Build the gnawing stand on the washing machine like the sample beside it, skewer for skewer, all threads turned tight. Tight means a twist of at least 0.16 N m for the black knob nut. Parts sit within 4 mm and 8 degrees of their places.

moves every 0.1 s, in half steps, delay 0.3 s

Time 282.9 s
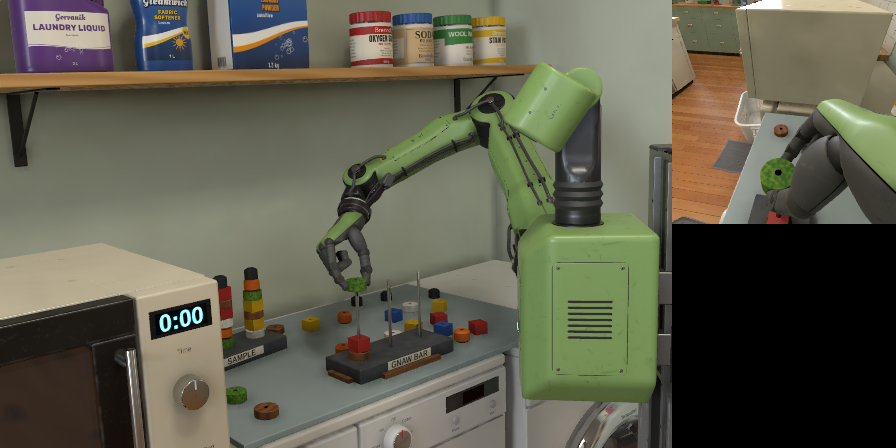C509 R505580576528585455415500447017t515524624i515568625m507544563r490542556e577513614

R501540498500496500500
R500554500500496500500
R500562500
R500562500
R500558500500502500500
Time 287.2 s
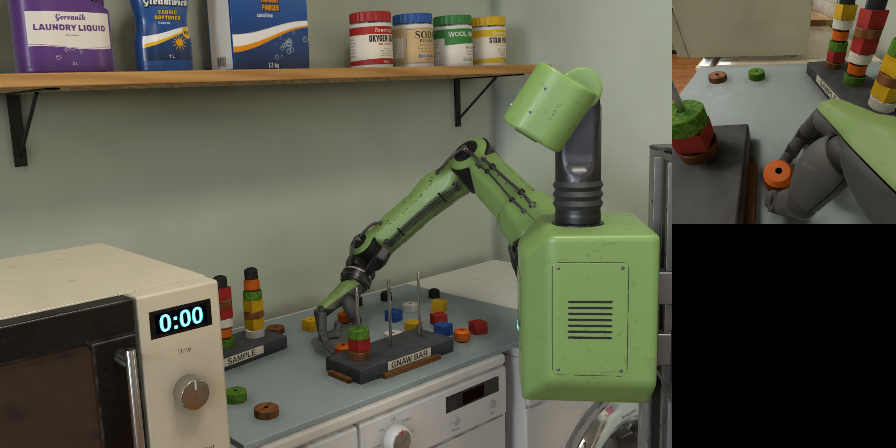C509 R498618597516585449405500470017t515524624i515568625m506544574r490540566e570536626

Rt501509498i502491497m500500497r500500498
Rt502516496i503485495r500500497
Rt501517495i502484495m500500497
Rt501517495m500500497r500500497
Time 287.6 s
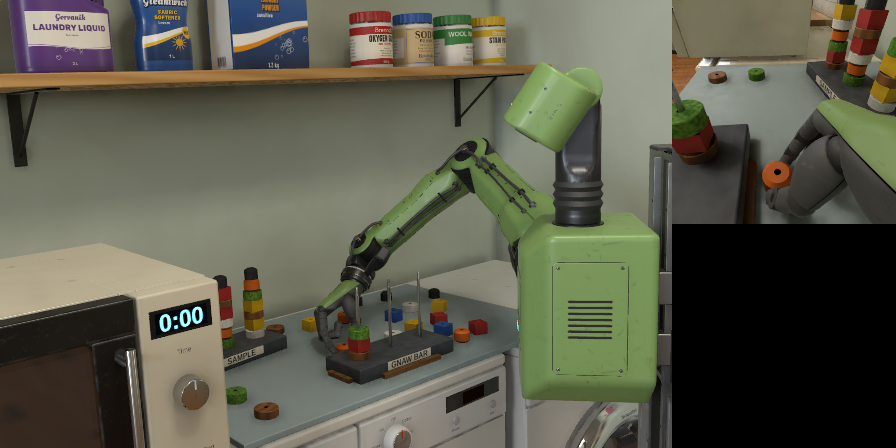C509 R498618597516585449405500470014t515525624i515565625m507544574r490540566e570536626

Ri502484495m500500497r500500497
Rm500500497
Rm500500497r500500497
R500488497500496500500
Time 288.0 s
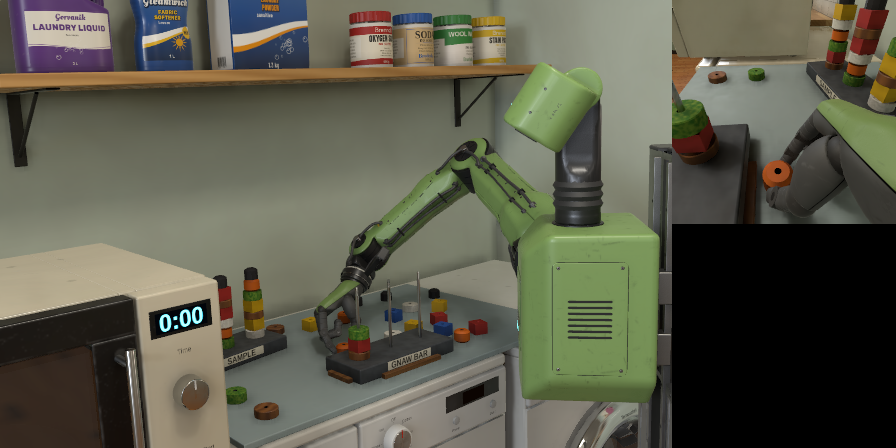C509 R498618597516585449405500470012t515527624i515564625m507544570r490541562e570536626

R498462496500488500500m500500497r500501497
R498434490500484500500
R498414477498482499500m500500497r500501498
R500402466497484500500
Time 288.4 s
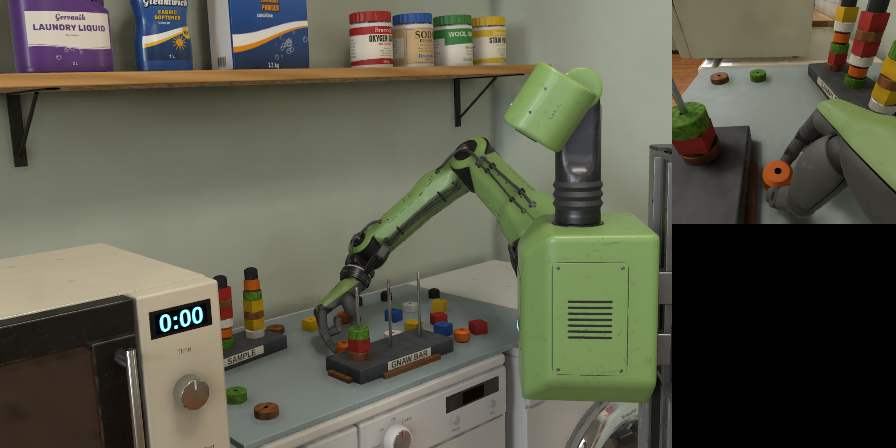C509 R498616597517585450405500468012t515527624i515564625m507544567r490541559e570535626

R504396456497488500500
R509396455498490499500m500501499r500502499
R515406458500492500500
R516426463500494500500
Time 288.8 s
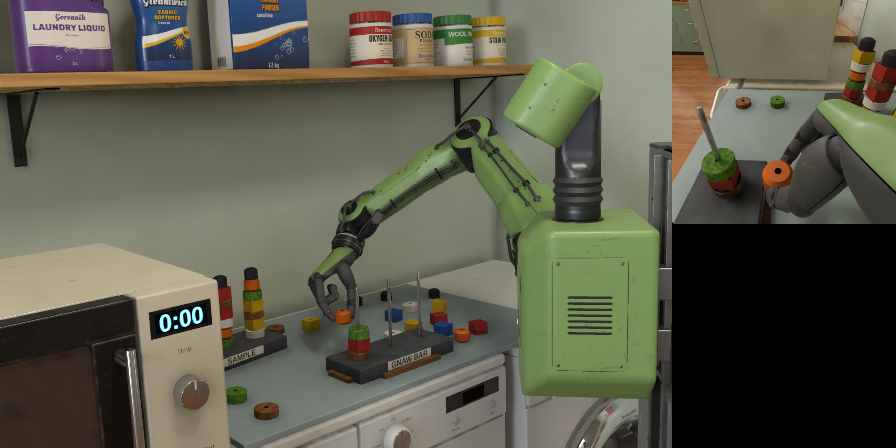C509 R498597592523584452410500457012t515527624i515564625m507544564r490542556e570525621

R516448469500496500500
R514468478500498500500
R506486490
hold
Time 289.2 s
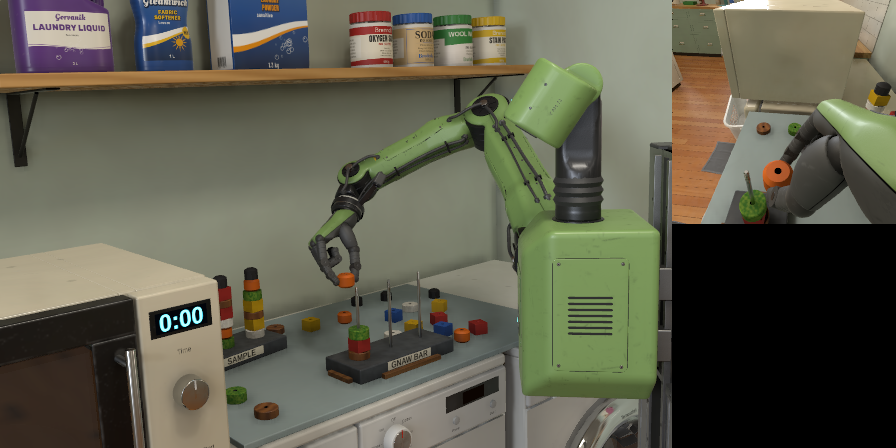C509 R501578583526585454412500452012t515527624i515564625m507545563r490544555e575514616

hold
R508504488500498500500
R514506475500494500500
R515504473
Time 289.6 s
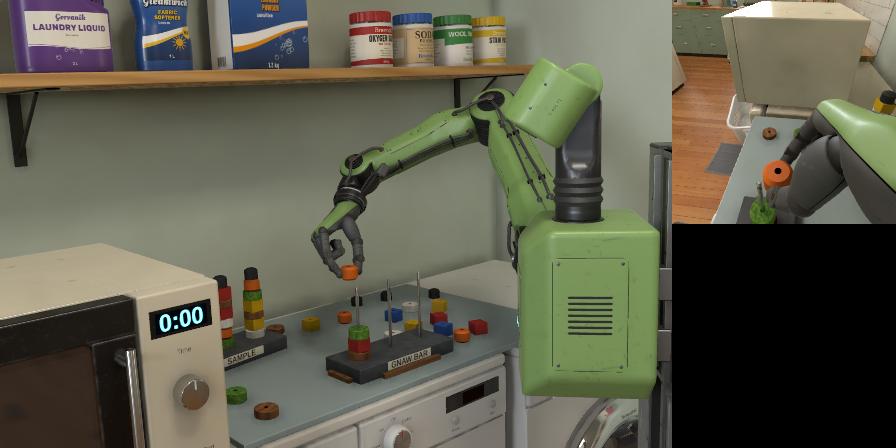C509 R502576581526585454413500451012t515527624i515564625m507545563r490544555e577512614

R511504481500496500500
R506506490
R501506496
R500506500
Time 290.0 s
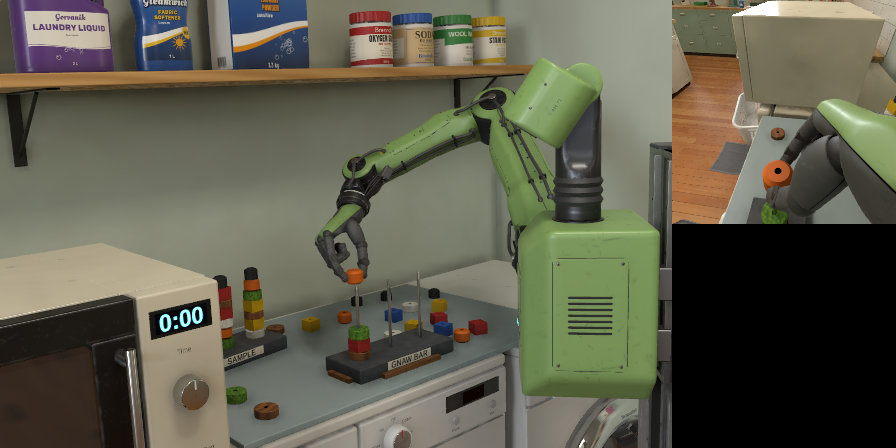C509 R504577576527585454414500449012t515527624i515564625m507545563r490544555e578511614

R500508500
R500510500500498500500
R501510498
hold
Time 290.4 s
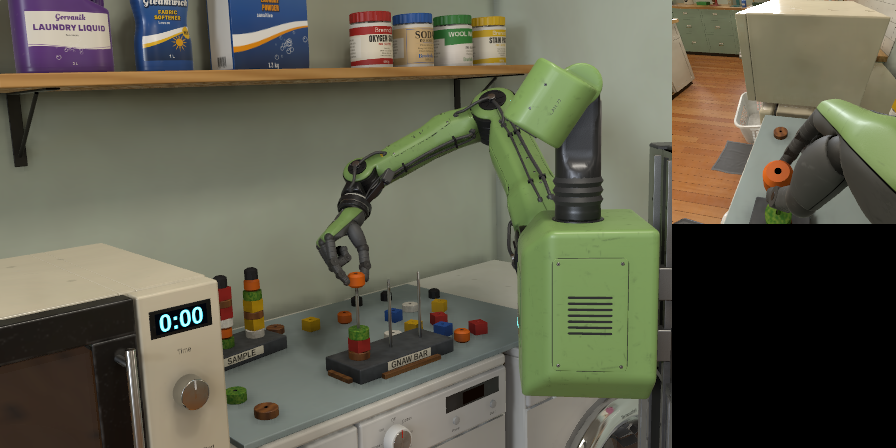C509 R505578576528585455415500448012t515527624i515564625m507545563r490544555e578511614

hold
hold
hold
hold
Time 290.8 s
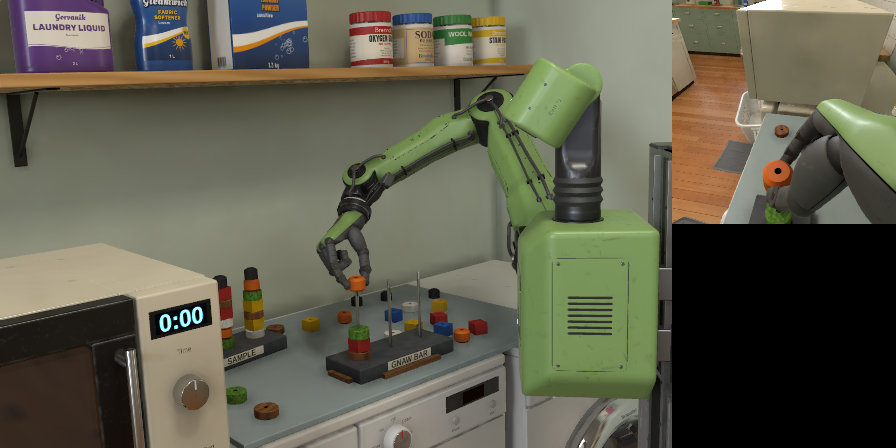C509 R505580575528585455415500447012t515527624i515564625m507545563r490544555e577512614

R499500502
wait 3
R500522497500498500500
R500546497
R498562499500498500500
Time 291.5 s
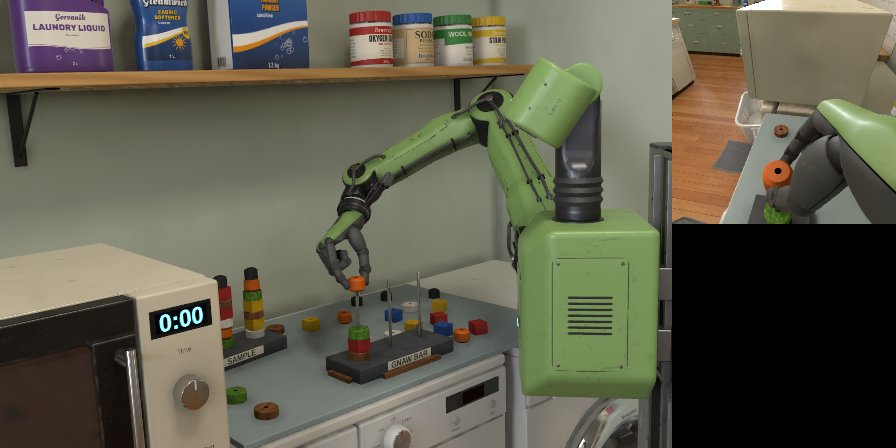C509 R505580576528585455415500447012t515527624i515564625m507545563r490544555e577512614

R500564500
R500554500
R500538500
R498520499
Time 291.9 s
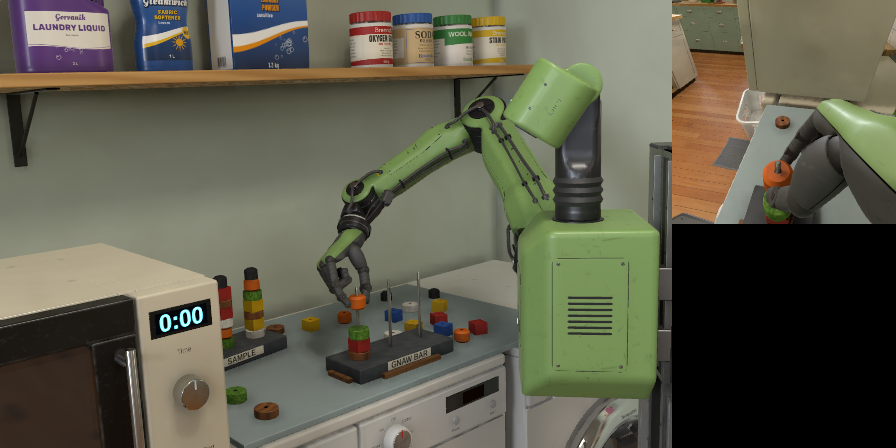C509 R505590575529585455416500446012t515527624i515564625m507545563r490544555e574515616

Re500506500
Re500496500
Rt500516496e496490502
hold
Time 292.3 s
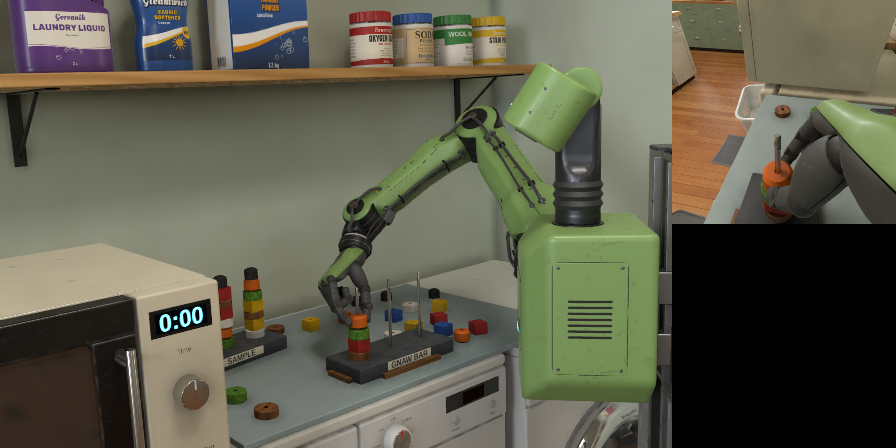C509 R505597575528585455416500446012t515527624i515564625m507545563r490544555e571520618

hold
Rt500512497i502487497
Rt501504499i501496499
R500502500t500499500i500501500
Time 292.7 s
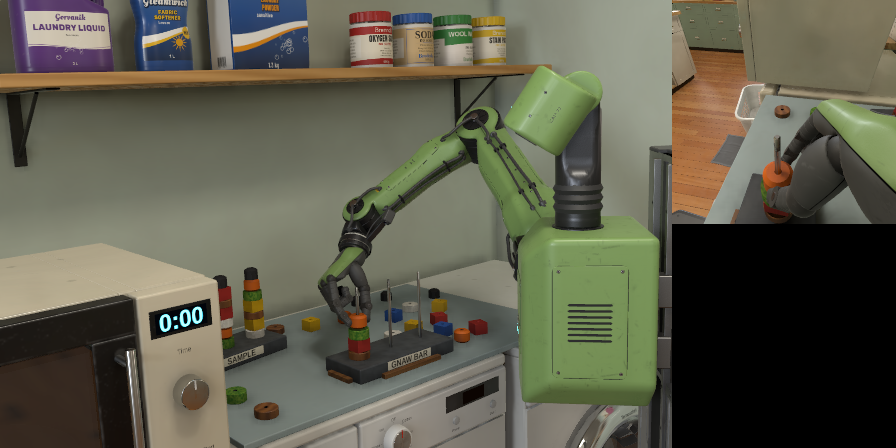C509 R505597575528585455416500446013t515527624i515564625m507545563r490544555e572520618

R500498500t501498500i500502500
R498478499t500497500i500503500
R500458500t500496500i500504500
R499458507t500489500i500512500m500499505r500498504
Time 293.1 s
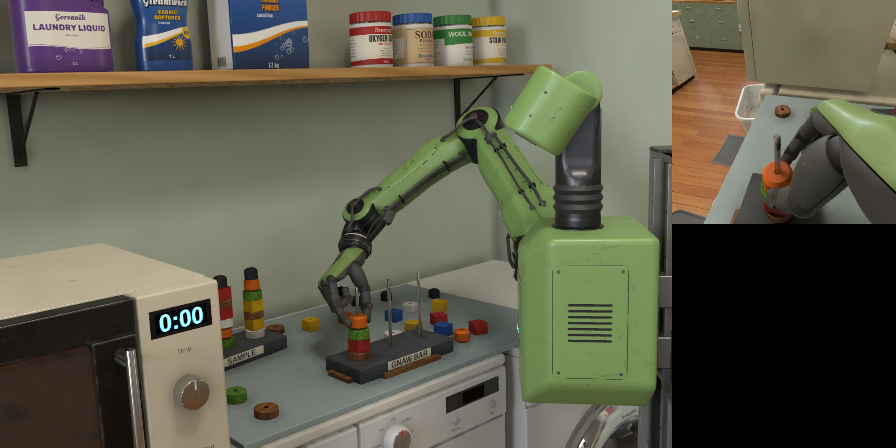C509 R505597575529585455416500446015t515526624i515566625m507545563r490544555e571520618

R497470519497500500500t500489500i500513500m500498507r500499505
R495488540494498498500m500498508r500499505
R495504561491498498500m499500506r500499506
R496516584490498497500m499501504
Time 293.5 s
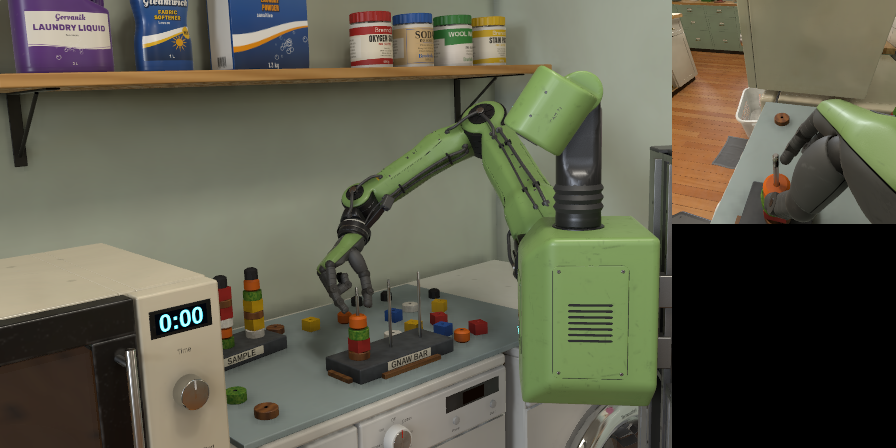C509 R504590576529585455416500446022t515521624i515571625m507544564r490543556e574518616

R503524600489500498500r500498504
R510530611490502499500
R517532618493504499500m500500501
R525532622497506500500r500500501
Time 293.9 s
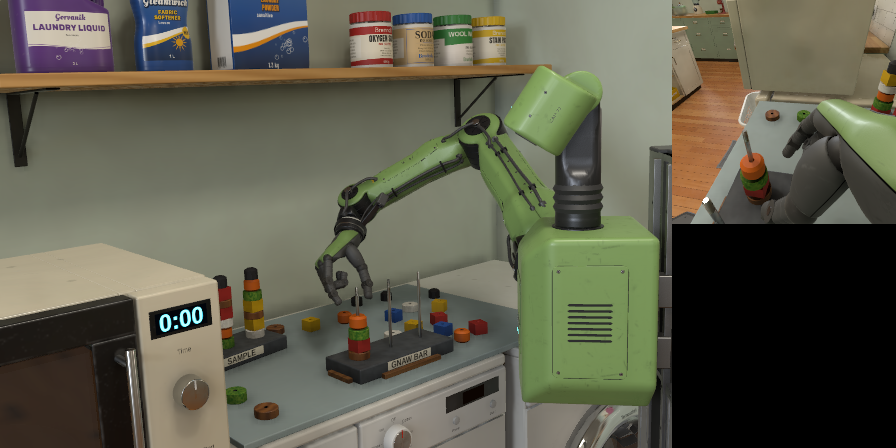C509 R504591591530581450416497445035t515513624i515581625m506543573r490541564e573523620

R532530620502508501500
R537530616504510501500
R544528614507512501500
R550526611510514503500
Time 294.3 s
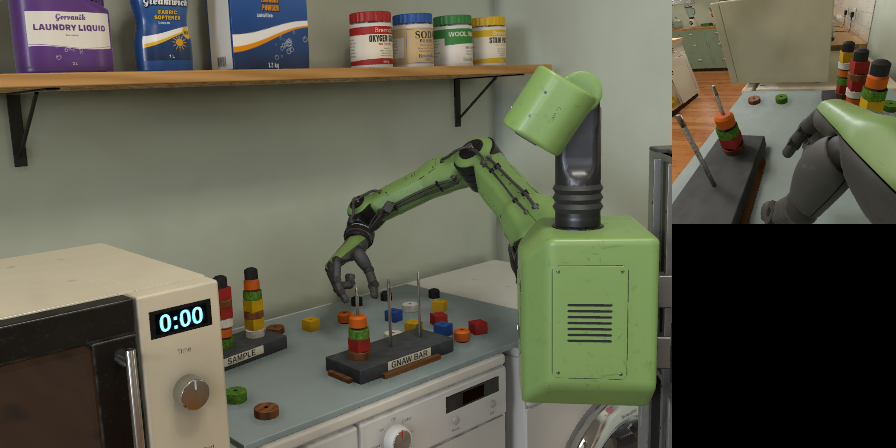C509 R508597617528578444414494449035t515512624i515581625m506544574r490540566e572535625

R555524611515514505500
R559524609519516503500
R562522603520518501500
R561520592523518501500
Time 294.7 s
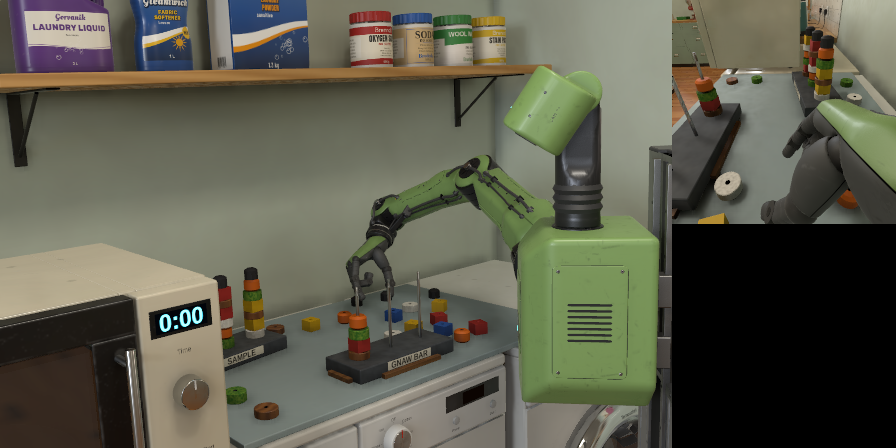C509 R516603638521581445410494456035t515512624i515581625m506544574r490540566e574545629

R557516581523516501500
R547510562518512500500
R532506543513510500500
R516504521508506499500
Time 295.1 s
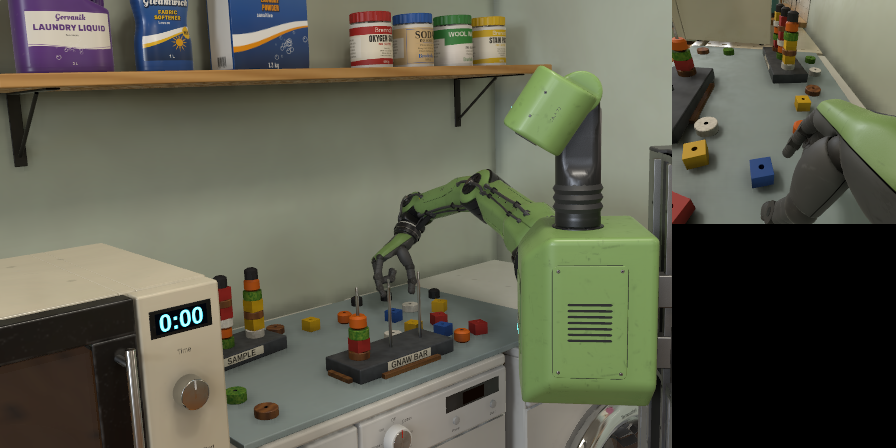C509 R531608663512589457405498470035t515512624i515581625m506544574r490540566e576552631

R505502507
hold
hold
R501518496500498500500t500504500i500496500
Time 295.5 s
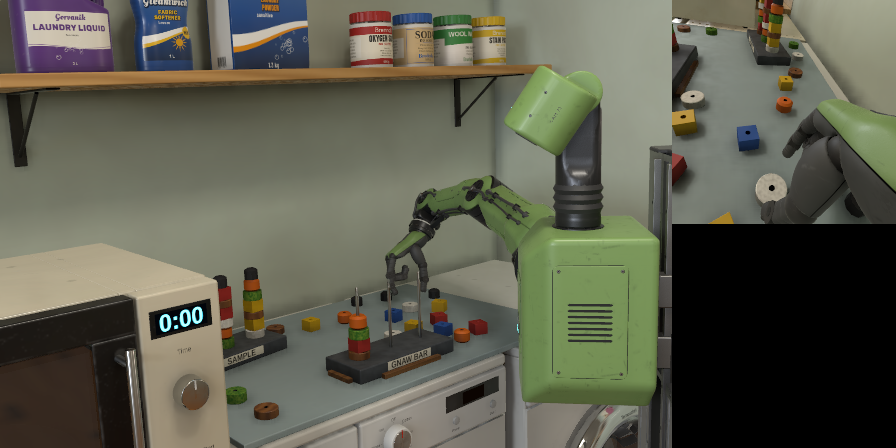C509 R537610671509592463403500476035t515512624i515581625m506544574r490540566e578556631

R502536491500496500500t500505500i500495500
R501542493500500500500t500505500i500495500
R500534497502504501500t500504500i500495500
R500520500502504501500t500504500i500495500
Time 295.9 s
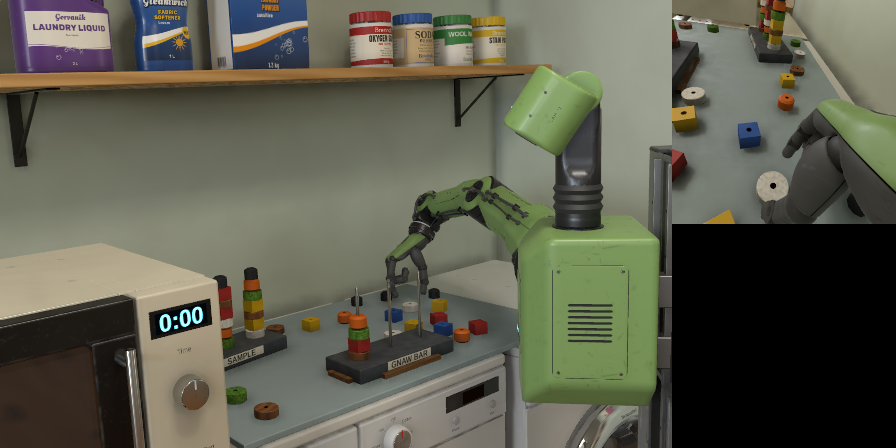C509 R537612671510593464403500474033t515514624i515579625m506544574r490540566e578556631

Ri500495500
Rt500504500i500495500
Rt500504500i500495500
Rt500504500i499495500
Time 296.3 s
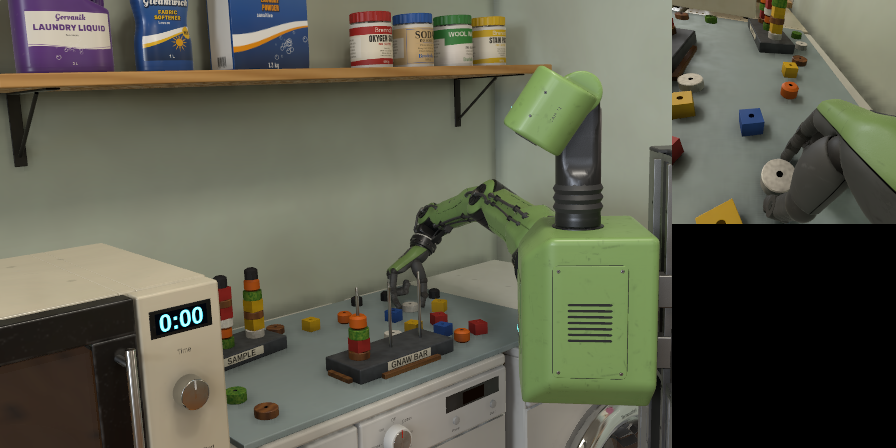C509 R537619670509593464403500476024t515519624i515573625m506544574r490540566e580558632

Rt500504500i500495500
Rt501505499i501494499r500500499
Rt501511498i502488497m500500497r500500497
Rt501517496i502483495
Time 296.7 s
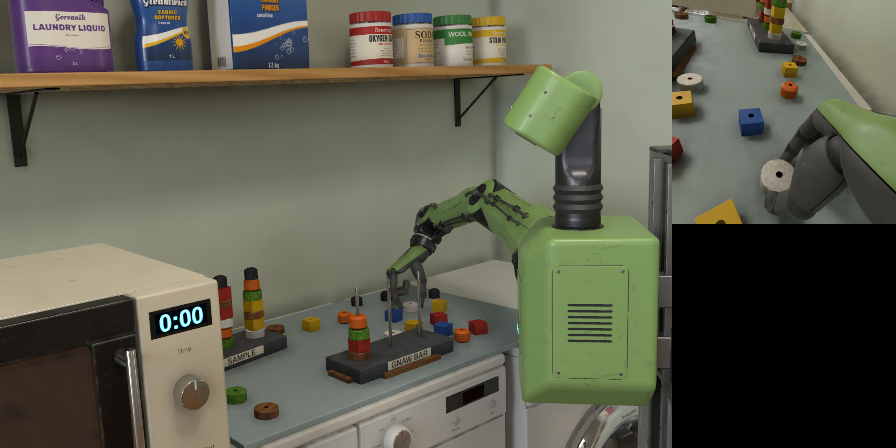C509 R537618670509593464403500476019t515522624i515569626m506544574r490540566e580558632

Rm500500497r500500497
Rt501518496i502483495m500500497r500500497
Rm500500497
Rm500500497r500500497
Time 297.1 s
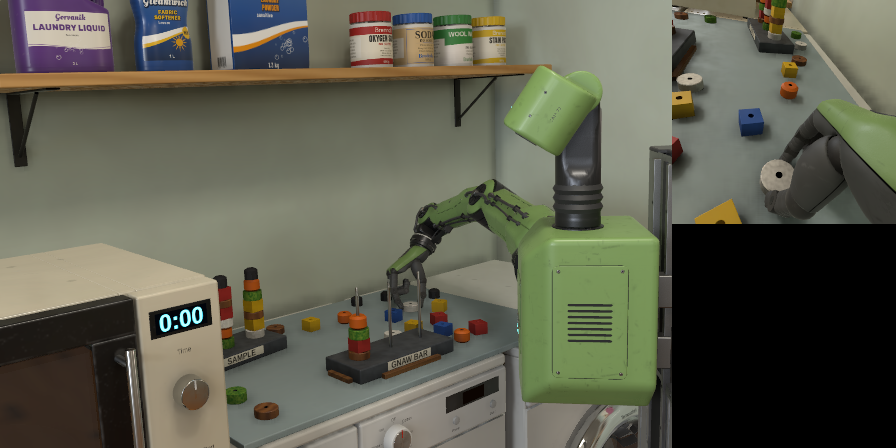C509 R537618670509593464403500476018t515523624i515567625m506544572r490540563e580558632

Rm500500497r500501497
R501500498
Rm500500497r500501497
hold
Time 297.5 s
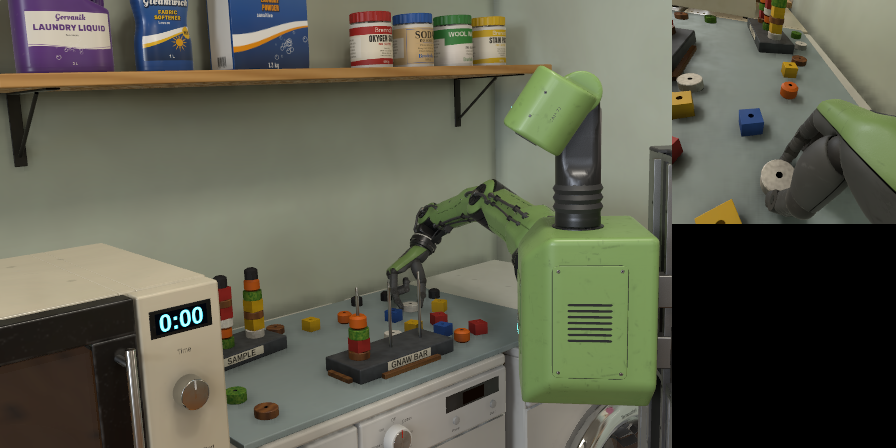C509 R537618670509593464403500476017t515523624i515568625m506544568r490540561e580558632

R501498498500500500500m500500497r500501498
hold
R500500500
R498488499500498500500m500501499r500501500
R495464496500492500500
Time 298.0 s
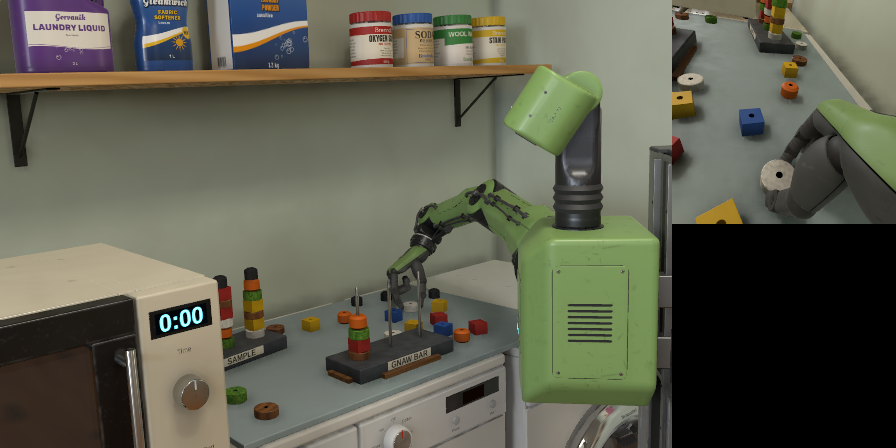C509 R538618670509593464403500476017t515524624i515568625m506544564r490542556e580558632

R485450484496488499500
R469450465490484499500
R452456443486482501500
R436462424482480500500
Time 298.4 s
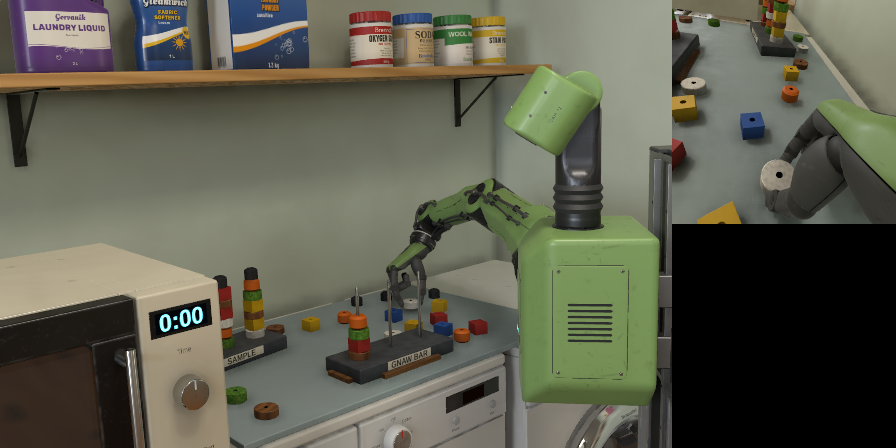C509 R537615670510593464404500473018t515524624i515568625m506544563r490543556e579557632

R429466410483480498500
R432464404484482500500
R436462400487482500500
R441462397490484499500
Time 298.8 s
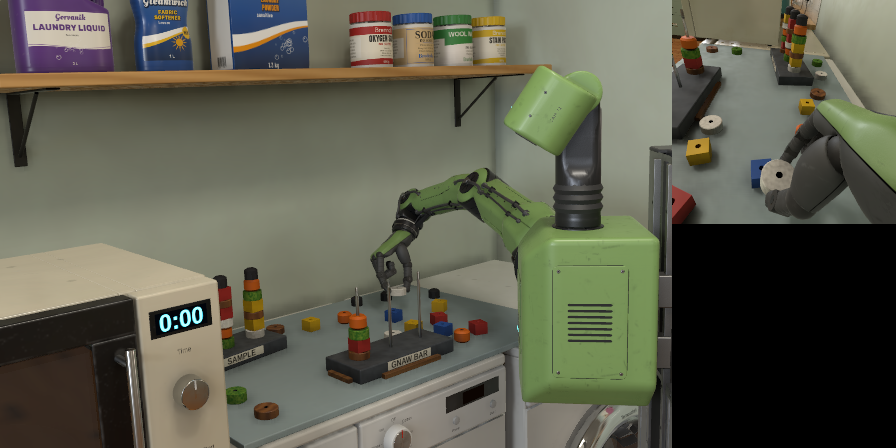C509 R528605658515589457408497461018t515524624i515568625m506545563r490543556e574550630

R447460393493486499500
R451458392497488500500
R456458388502490501500
R463458387503490503500
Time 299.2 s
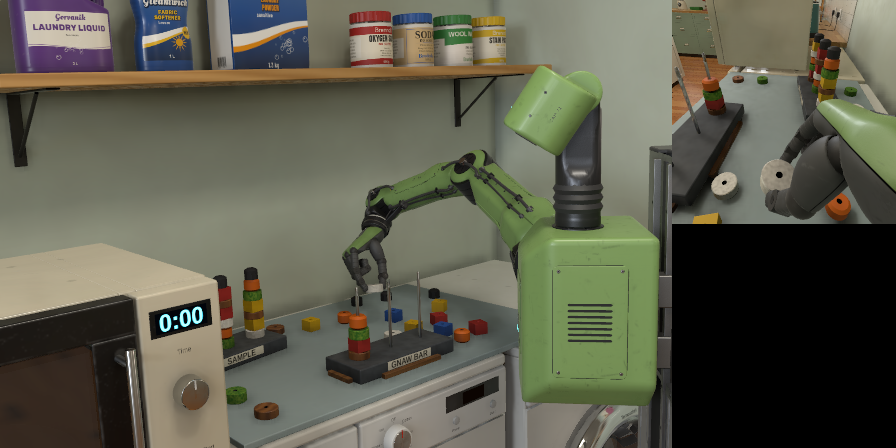C509 R514597637523584451414494449018t515524624i515568625m506545563r490543556e571540627

R470456385507492504500
R477454383512496505500
R484456386515498505500
R492460396516502506500
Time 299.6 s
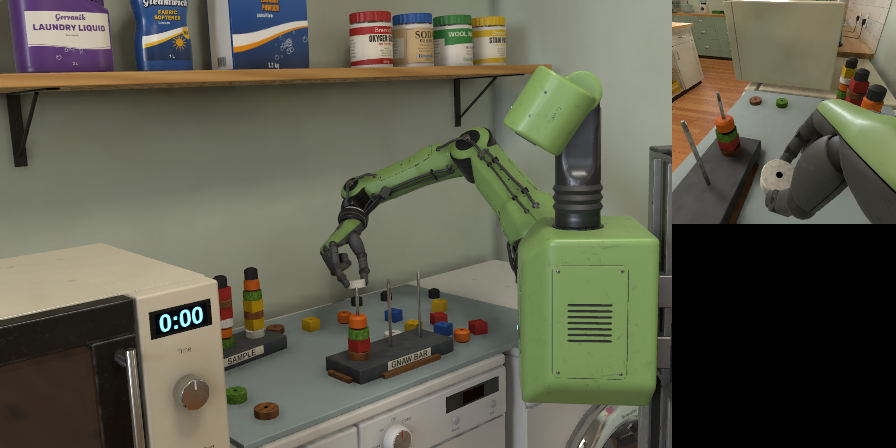C509 R504588613528584454419494441018t515524624i515568625m506545563r490543556e570529622

R499468415515504507500
R504476437512502508500
R504486461508502507500
R502494483503502503500
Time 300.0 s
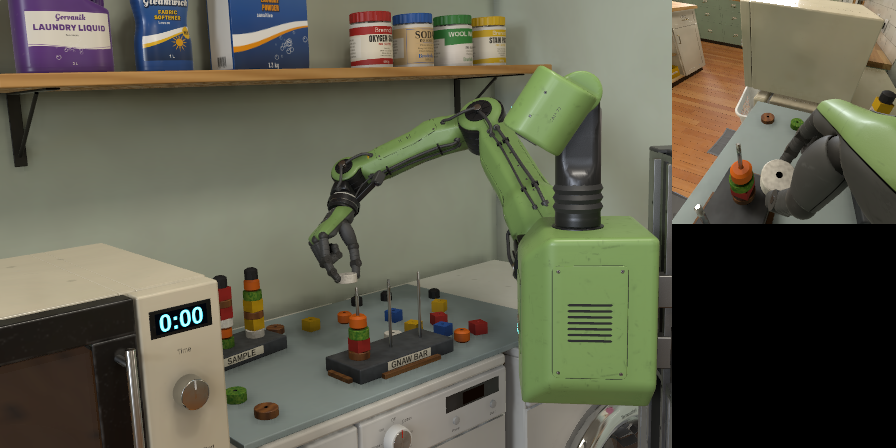C509 R501579589526590465421499439018t514524624i515568625m506545563r490543556e573514613

hold
hold
hold
hold
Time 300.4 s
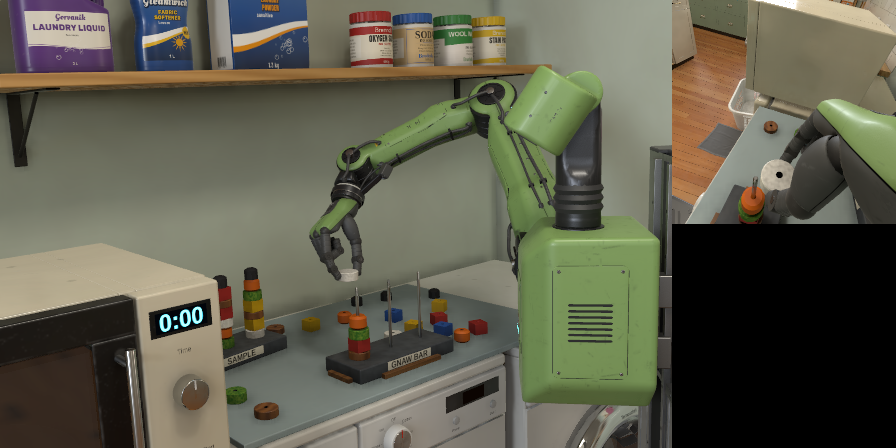C509 R501576580523593470420500440018t515524624i515568625m506545563r490543556e576507608

R509502487500496500500
R517506475500494500500
R518506473500494500500
R514504480500494500500
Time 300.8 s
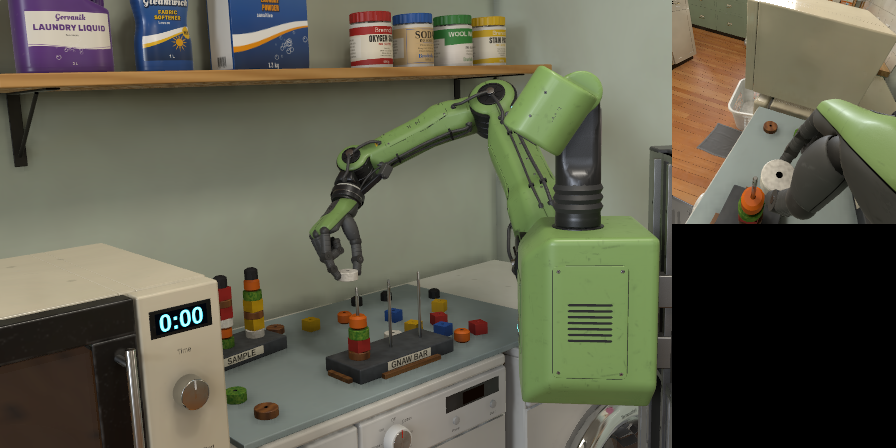C509 R501576580523593470420500440018t514524624i515568625m506545563r490543556e576508608

R509504489
R503506497t502518495
R500506500
R500508500500498500500
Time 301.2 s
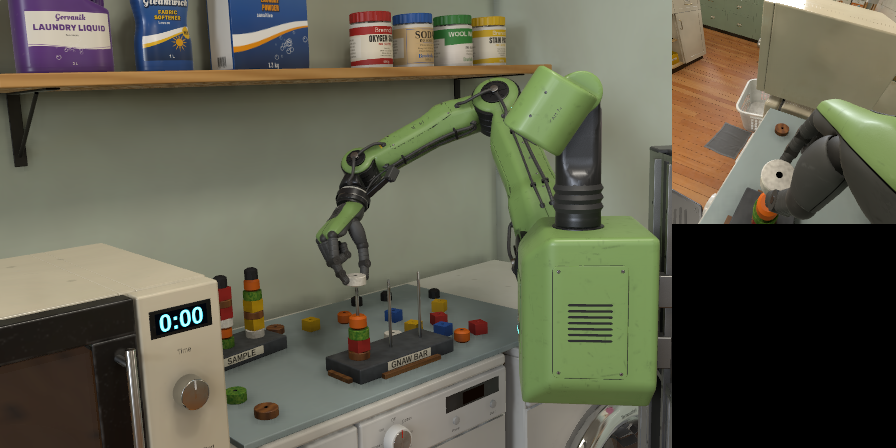C509 R505577575524593471423500436018t514524624i515568625m506545563r490543556e577507608

R501510498
R500508500
R500504500
R500502500
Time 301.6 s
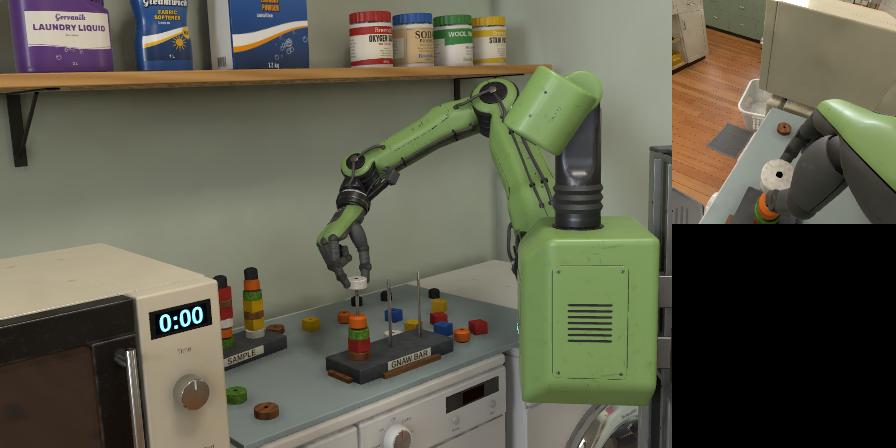C509 R505579575524593472424500435018t515524624i515568625m506545563r490543556e577507608

hold
hold
R500514500500498500500
R500532500500496500500
R500542500500494500500
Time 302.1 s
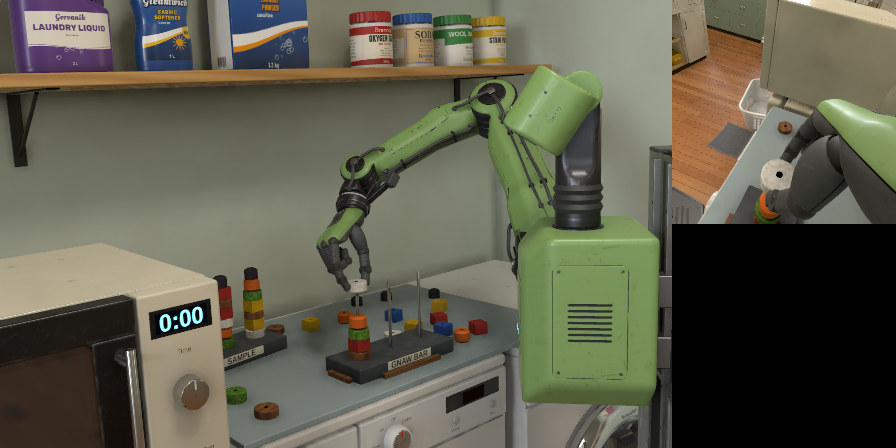C509 R505580575524593471424500435018t515524624i515568625m506545563r490543556e576508608

R500542500
R500534500500496500500
R500524500
R500514497
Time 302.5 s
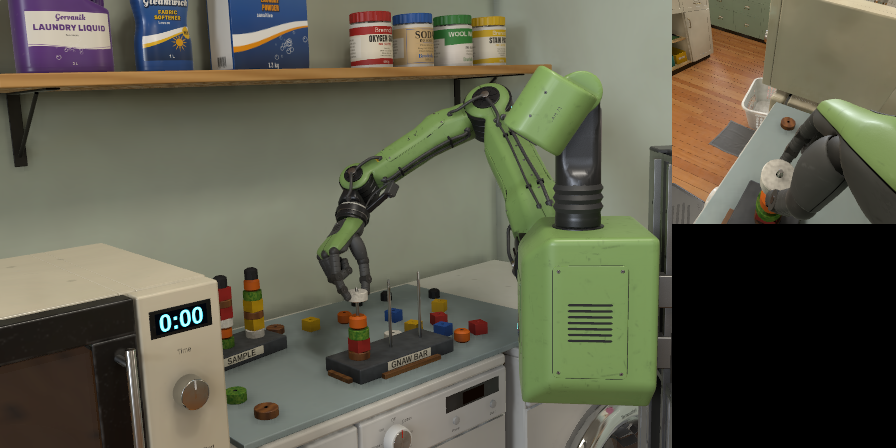C509 R505584575525593472425500433018t515524624i515568625m506545563r490543556e573510610

hold
hold
hold
Rt501509498i501491498
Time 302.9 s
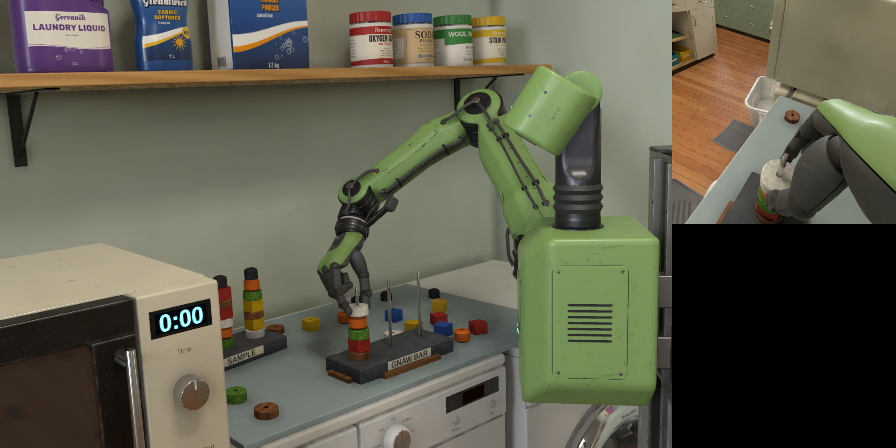C509 R505591575526593472427500432018t515524624i515568625m506545563r490543556e571512611

R500500500t499500500i500499500
Rt500499500i500502500
R500498500t500498500i500503500
R499482502500502500500t500497500i500504500
R497466503t500492500i500508500m500499503r500499502
R495466509500506500500t501494500i500508500m500499506r500499505
R487478518498510499500m500500507r500499505
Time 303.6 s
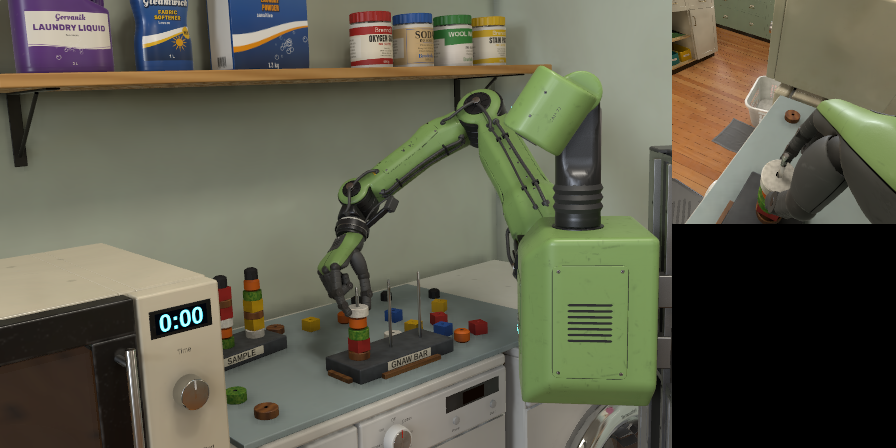C509 R505591575526593472427500432021t514522624i515570626m506545563r490543556e571512611

R474494536496516499500i500502500m500500506r500499506
R464512554494520498500m500500506r500499505
R457526574494526498500r500499504
R453534589494532498500
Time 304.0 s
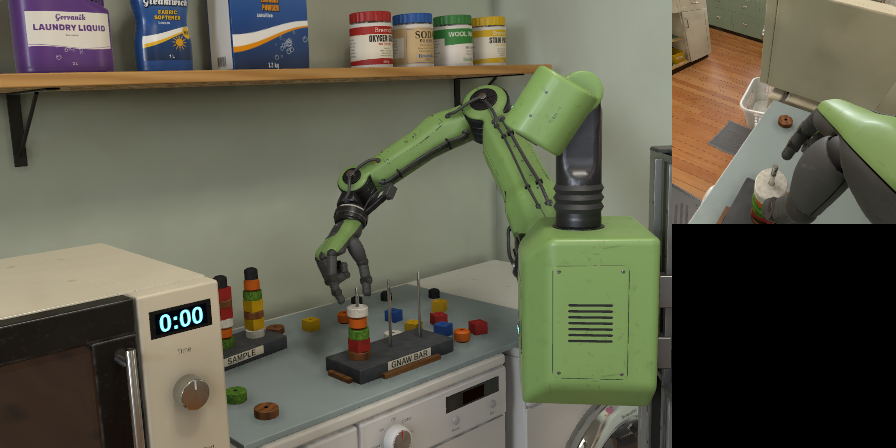C509 R503585577525592471424500435031t515515624i515579626m506544568r490542560e573510610

R455540598494536498500
R460542602497540497500
R463542608500542500500
R467542609503542500500
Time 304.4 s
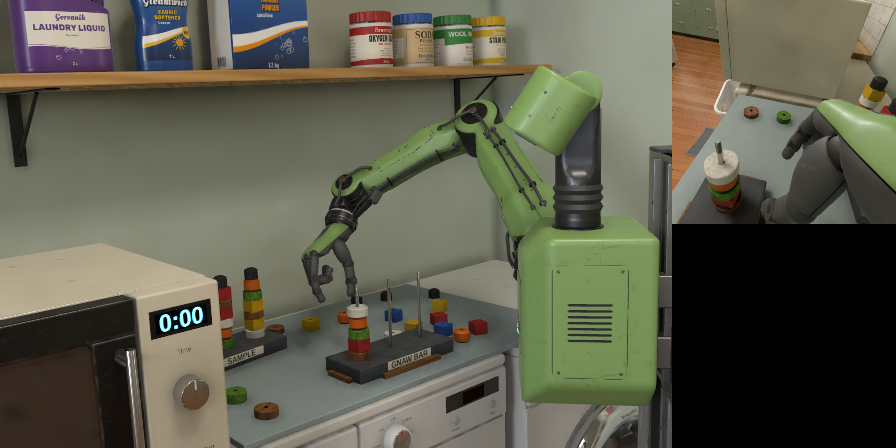C509 R494589592520590462413499451031t515515624i515579626m506544574r490541565e570518616

R473542608504544498500
R476540608506546500500
R481536599508542499500
R485530588508538499500
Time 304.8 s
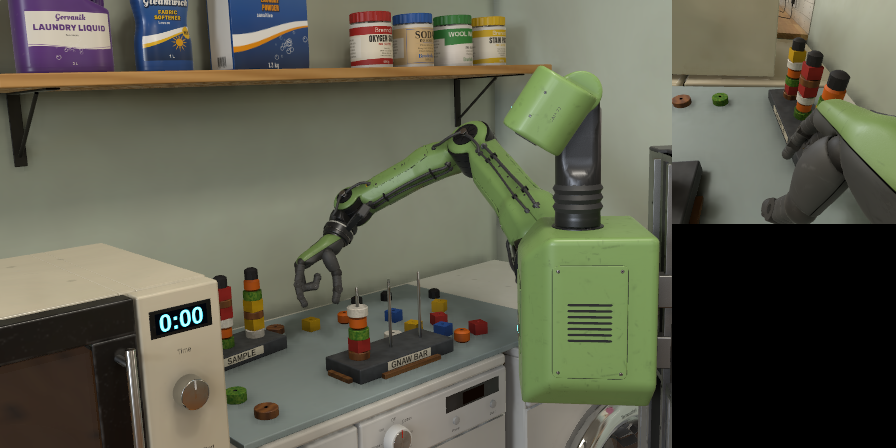C509 R487597612510589456403499476031t515515624i515579626m506544574r490541566e568528621

R490524567506530500500
R491516548506522500500
R495508525504512498500
R496502507
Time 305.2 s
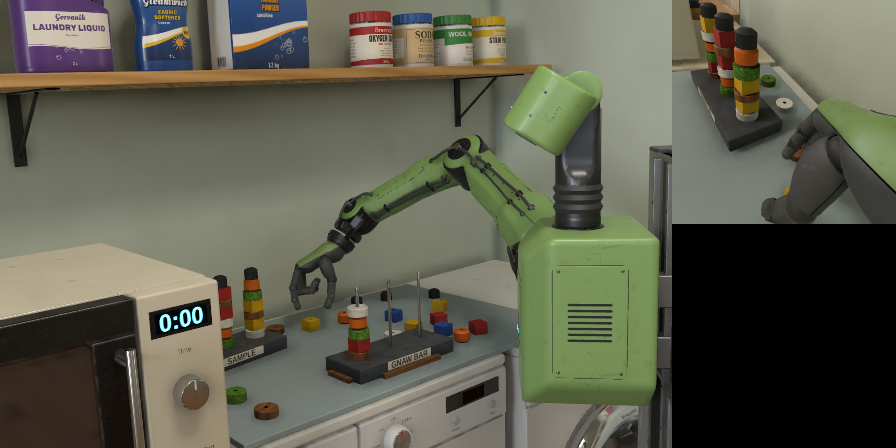C509 R482607637496591459401500511031t515515624i515579626m506544574r490541566e567534624

hold
hold
hold
hold
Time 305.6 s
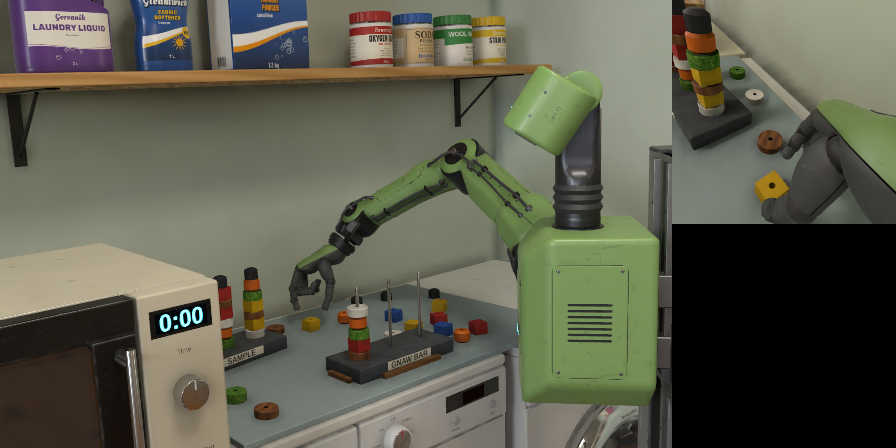C509 R481609643492592462402501521031t515515624i515579626m506544574r490541566e565536624

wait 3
R500522494500506500500t500505500i500495500
R499542492500512500500
R500544494500514500500i500494500
R501532498502512501500t500504500i500494500
R501518498t500504500i500494500
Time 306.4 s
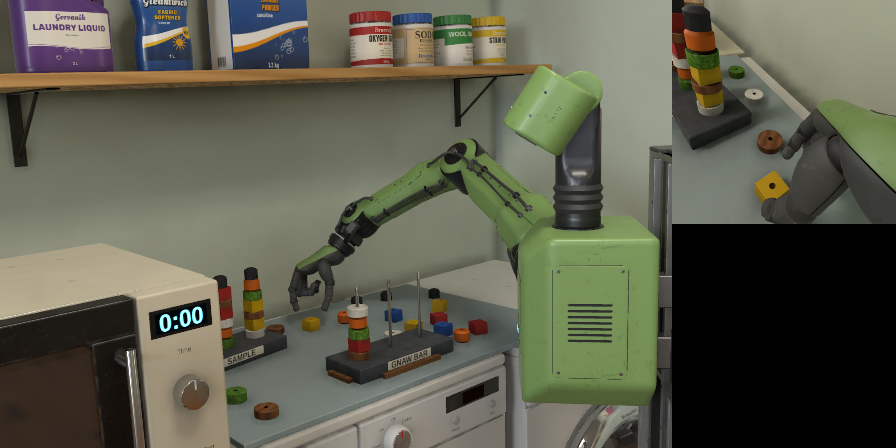C509 R481611643492592462403500523030t515516624i515578626m506544574r490541566e565536624

R501506498500502500500i500494500
Rt500504500i500494500
Rt500504500i500493500
Rt500504500i500493500
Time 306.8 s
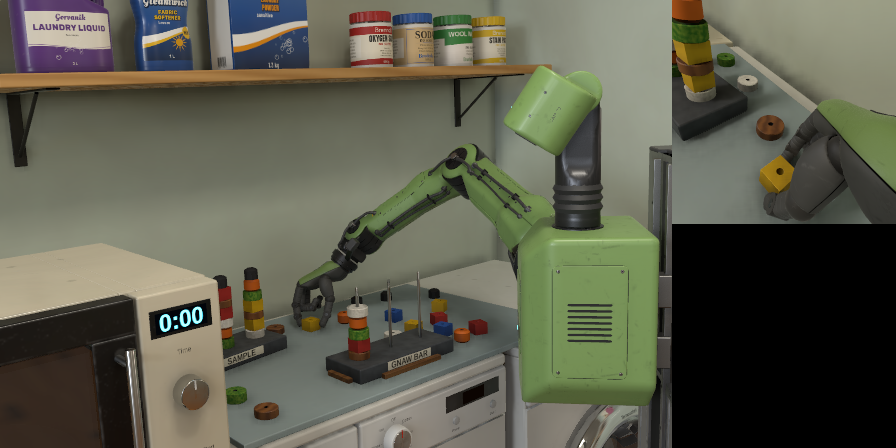C509 R481618642488592463405500530021t515521624i515571626m506544574r490541566e566538625

Rt500505499i501493498
R500500500t501512497i502487496m500500497r500500497
Rt502518495i503483493
Ri502484494m500500497r500500497
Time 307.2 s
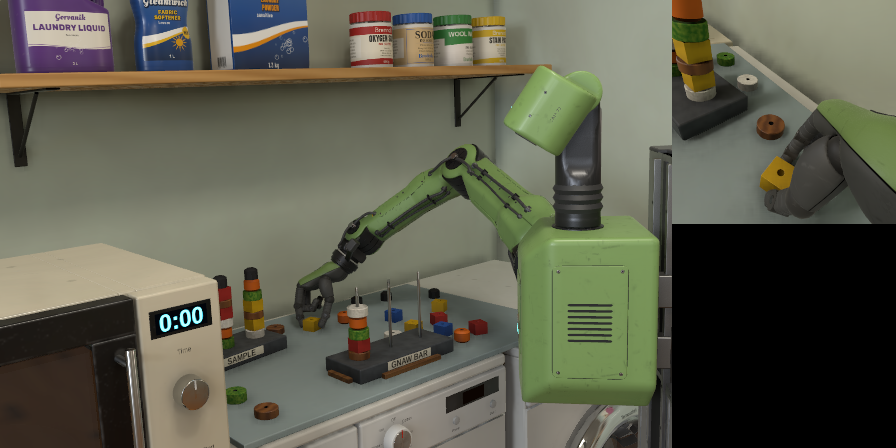C509 R481618642488592463405500530016t515523625i515566626m506544574r490541566e566538625

Rt501519495i502483494m500500497r500500497
Rm500500497
R498496499500498500500m500500497r500500497
R498476499500490500500
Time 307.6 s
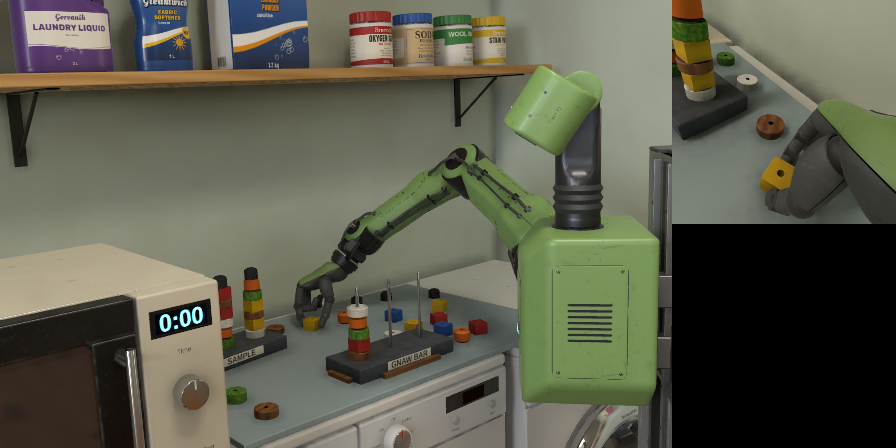C509 R481618642488592463405500530014t515525624i516564625m506544571r490541563e566538625

R499454492500482500500t503518495i503483495m500500497r500501497
R501444472497474500500
R503442447496468502500
R508442423493462502500m500500497r500501498
